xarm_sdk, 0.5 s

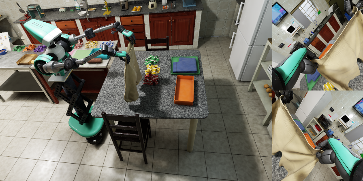R 749 -152 1280, 24 4 -97, 87 43 23, 0, tips 14 54 119, 26 57 126, 2 57 126, -13 50 122, -28 52 109. L 749 152 1289, 26 -3 -97, -87 43 -25, 0, tips 9 -52 119, 20 -52 124, 2 -62 128, -13 -50 122, -28 -52 109. Base. Camera 1117 -1378 2109, -19 71 -68, 98 14 -13
right.set_servo_cartesian([749.5, -152.1, 1279.6, 166.5, 4.2, 115.4])
right.set_gripper_position(0)
right.move_thumb(14.4, 53.7, 118.9)
right.move_index(26.1, 57.4, 126.1)
right.move_middle(2.1, 56.7, 126.3)
right.move_ring(-13.0, 49.5, 121.8)
right.move_little(-28.0, 51.7, 109.4)
left.set_servo_cartesian([749.4, 152.3, 1288.8, -165.7, 4.9, -115.2])
left.set_gripper_position(0)
left.move_thumb(9.3, -52.2, 118.6)
left.move_index(19.9, -52.4, 124.1)
left.move_middle(1.8, -62.4, 127.7)
left.move_ring(-12.9, -49.9, 121.6)
left.move_little(-27.6, -52.4, 109.5)
base.move(0.0, 0.0, 0.0)

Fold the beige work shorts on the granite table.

right.set_servo_cartesian([749.1, -154.2, 1279.9, 166.6, 4.4, 115.3])
right.move_thumb(19.9, 73.8, 105.3)
right.move_index(19.2, 35.2, 115.9)
right.move_middle(4.4, 44.1, 120.0)
left.set_servo_cartesian([748.6, 155.1, 1289.1, -165.8, 5.0, -115.0])
left.move_thumb(19.3, -73.2, 106.3)
left.move_index(19.8, -34.5, 115.2)
left.move_middle(4.3, -45.4, 119.5)
left.move_little(-27.7, -52.8, 109.5)
